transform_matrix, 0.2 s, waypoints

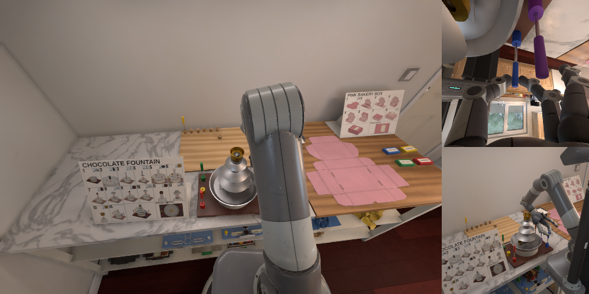R 402 -41 152, -63 -33 -70, 46 -89 0, 10, tips 0 -18 175, 30 95 176, 0 15 178, -30 94 176. Base. Camera 21 160 782, 70 3 -71, 4 -100 0
matrix: 0.624 0.458 -0.633 0.402 0.320 -0.889 -0.328 -0.041 -0.713 0.002 -0.702 0.152; gripper: 0.010; thumb: 0.000 -0.018 0.175; index: 0.030 0.095 0.176; middle: 0.000 0.015 0.178; ring: -0.030 0.094 0.176
base: 0.000 0.000 0.000

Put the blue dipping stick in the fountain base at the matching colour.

matrix: 0.625 0.456 -0.634 0.404 0.318 -0.890 -0.326 -0.040 -0.713 0.002 -0.701 0.154; gripper: 0.015; thumb: 0.000 -0.021 0.175; middle: 0.000 0.018 0.178; ring: -0.030 0.096 0.176
